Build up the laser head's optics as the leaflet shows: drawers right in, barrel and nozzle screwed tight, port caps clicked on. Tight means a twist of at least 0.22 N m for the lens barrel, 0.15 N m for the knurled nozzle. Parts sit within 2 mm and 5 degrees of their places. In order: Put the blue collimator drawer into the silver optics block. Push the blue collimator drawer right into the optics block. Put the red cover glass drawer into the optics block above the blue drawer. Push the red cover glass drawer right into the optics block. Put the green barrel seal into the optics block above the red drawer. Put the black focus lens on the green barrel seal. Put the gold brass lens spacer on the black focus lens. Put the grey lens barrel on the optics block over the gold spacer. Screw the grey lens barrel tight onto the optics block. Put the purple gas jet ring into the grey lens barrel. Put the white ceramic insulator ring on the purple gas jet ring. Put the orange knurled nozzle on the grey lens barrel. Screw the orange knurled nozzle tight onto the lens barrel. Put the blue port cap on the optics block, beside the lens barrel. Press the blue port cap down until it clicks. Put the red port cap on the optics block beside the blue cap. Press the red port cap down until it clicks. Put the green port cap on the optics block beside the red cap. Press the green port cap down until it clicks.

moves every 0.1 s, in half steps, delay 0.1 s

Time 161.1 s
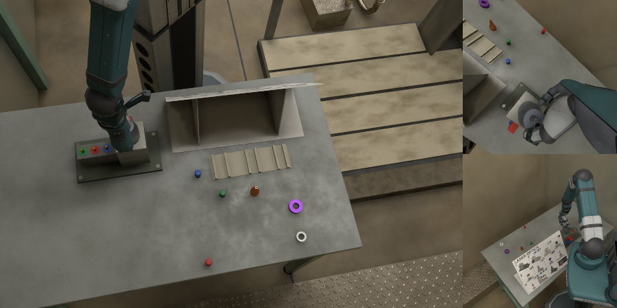C568 R450771369480580557526560424036t515512624i516582625m507543571e469638406

R516498511500390500500
R515500513500390500500
R511500516500390500500
R506500519502390500500
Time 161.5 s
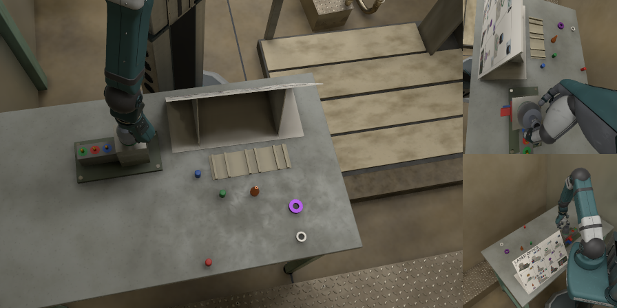C568 R452770371442580517576560477037t515511624i515582625m507543572e474635406

R502500520502392500500
R500500520500392500500
R496500519500394500500
R493500516500398500500
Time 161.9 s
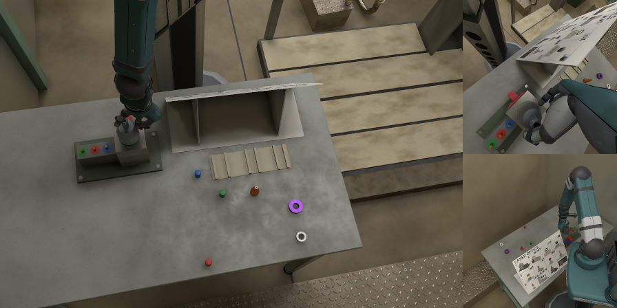C568 R452771373448580470569560540037t515511624i515582625m507543572e475631409

R492500512500414500500
R492500510500434500500
R495500505500462500500
hold
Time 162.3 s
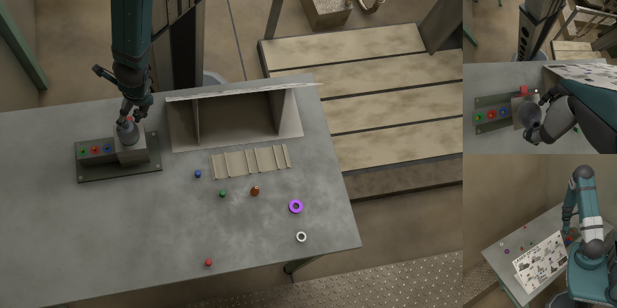C568 R451771374464580451548561564037t515511624i515582625m507543572e473630411

hold
Ri500496500m500500502
R500500500500500500500i500495500
Ri500495500
Ri500495500
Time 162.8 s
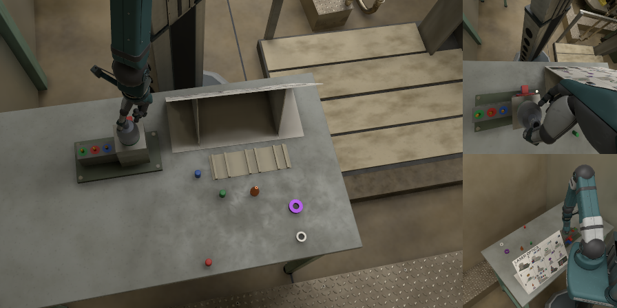C568 R451771374464580451547560564034t515511624i515578625m507543574e473630411

R500500500500502500500t500502500i500498500
R504498497500522500500t501508500i501494500m500500499
R507498493500548500500m500500498
R508500488500574500500t501509500i501493499m500500497
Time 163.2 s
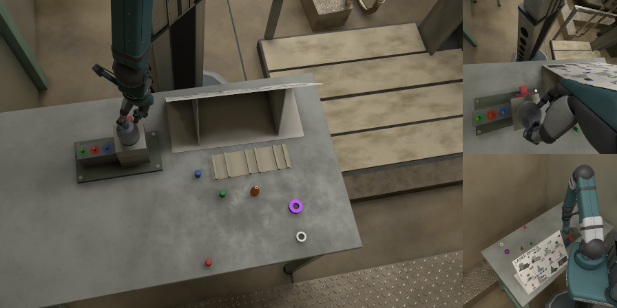C568 R452770374456580458558560555031t515514624i515576626m507543573e474630410

R509502484500594500500t501509499i501491498m500500497
R507502482500606500500t501510499i501489498m500500497
R502500481500610500500t501511499m500500497
R498500480498610500500t502513499i501488498
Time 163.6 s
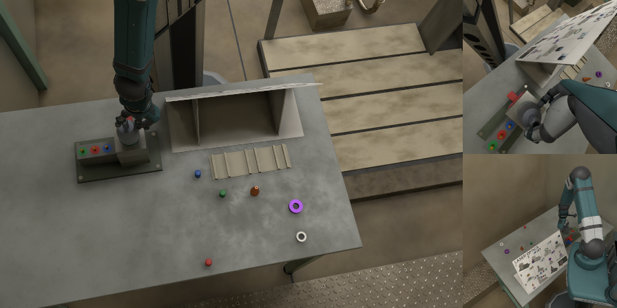C568 R452770372440580501580560500030t514515624i516576625m507543569e475633407

R494502481498610500500t502513499i501487498m500500498
R491502484498610500500t502514498i501486498
R489502486500612500500t502515498i501485497m500501498
R485502489500610500500t503517498i502484497
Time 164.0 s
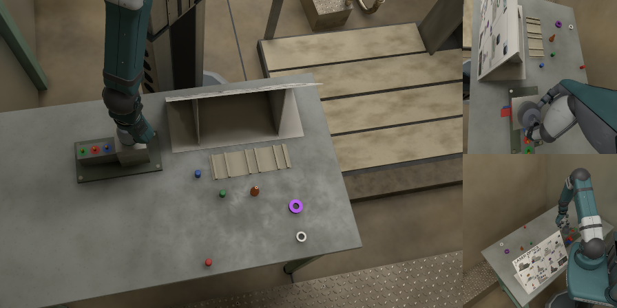C568 R451770369461580546553560440030t514515624i515575625m507544567e472637406

R482502493500610500500t503518498i502483497
R481502498500610500500
R482502502500610500500t503520497i501481496m500500498
R483502506500610500500i502480496
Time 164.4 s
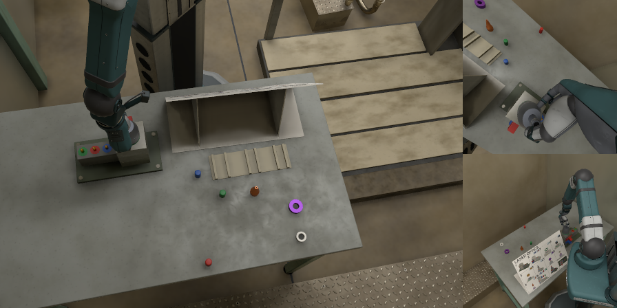C568 R448770369513580558482559422029t514515624i515575625m507545565e466639407

R484504509502610500500t504521496i502479495
R484504513502610498500t504522496i503478495m500500499
R487504517502610498500
R491504518504610497500
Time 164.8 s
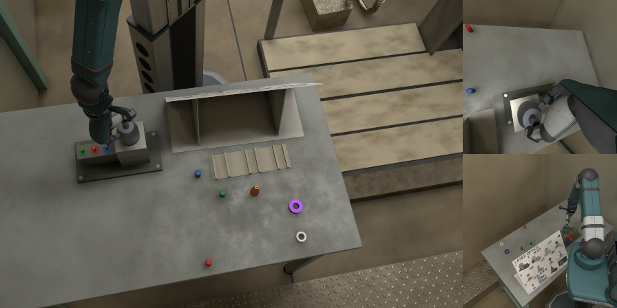C568 R447770370548581533434559453028t514516624i514575625m507544564e462637411

R496504519504612497500
R500504520504612497500
R504504522504610497500
R510504518504610497500
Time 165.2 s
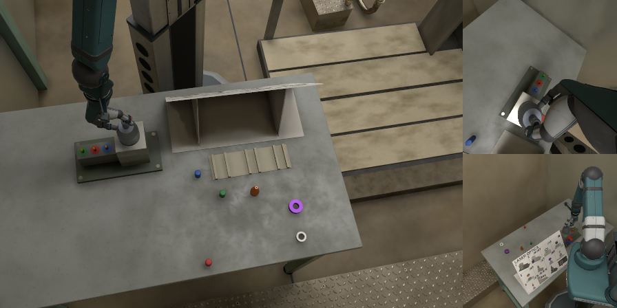C568 R446770373558580485422560517029t515516624i514575625m507544564e461633414

R514504518504610497500
R517504515504610497500
R518504511502610498500
R520504506502606500500t501522496m500501499
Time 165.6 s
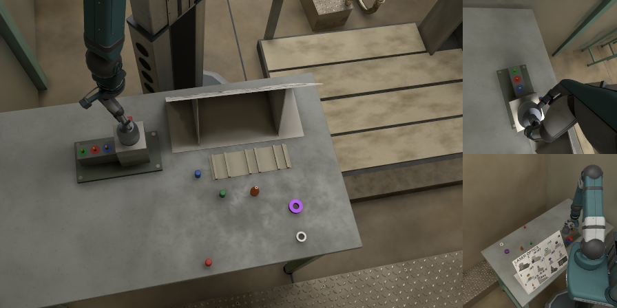C568 R448770375529580447461560570029t515516624i514575625m507544564e465630415

R521504502500602500500
R518504500500586500500
R514504499498564500500
R508504498496538503500
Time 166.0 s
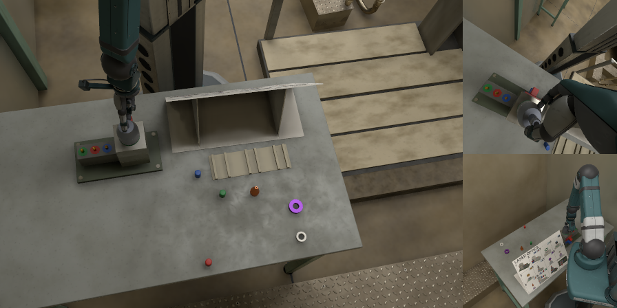C568 R450770375490581442514559580029t515516624i515574625m507545563e469630413

R504504499
hold
hold
R500500500500500500500
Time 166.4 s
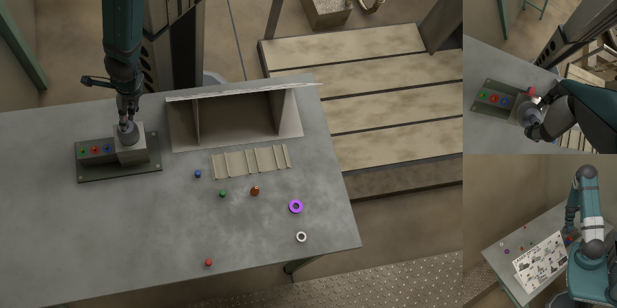C568 R450770375488581443517558579029t515516624i515574625m507545563e470630412

hold
hold
hold
R500500500500500500500
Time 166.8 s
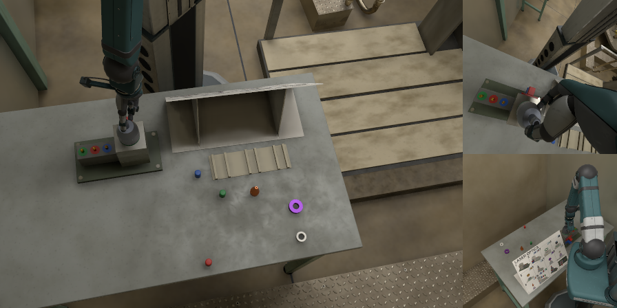C568 R450770375489582444518557580027t515517624i515573625m507545563e470630412

hold
Rt503521495i503482495
hold
Rt502516497i502485497
R500504502493498504500t500506499i500494499
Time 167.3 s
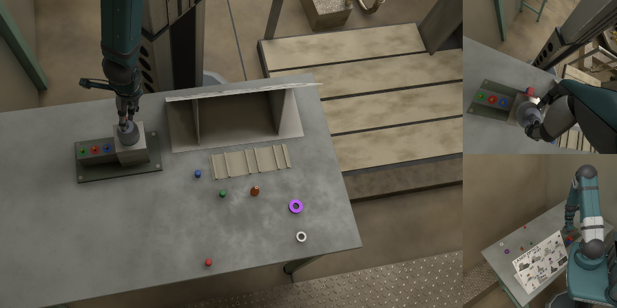C568 R450770375489583445518556581026t516518624i515572625m507545563e470630412

R500506502489496504500t499499500i499501500
Rt500498500i500503500
Rt500497500i500506500
Rt500496500i500511501m500499505
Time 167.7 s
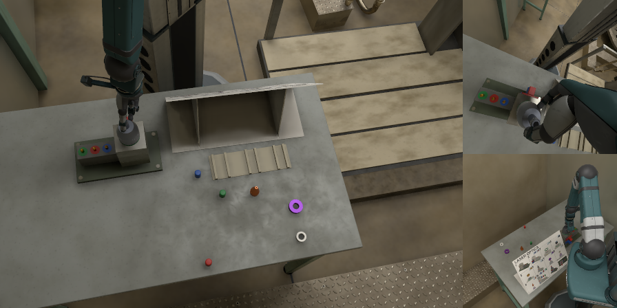C568 R450770375488581442517559579032t515513624i515575625m507545563e470630412

R500502500t500495501i501510501m500499506
Rt500498500i501508500m500500506
R500500502498500500500t500501500i500501500m500500506
R500500500i500498500m500499505
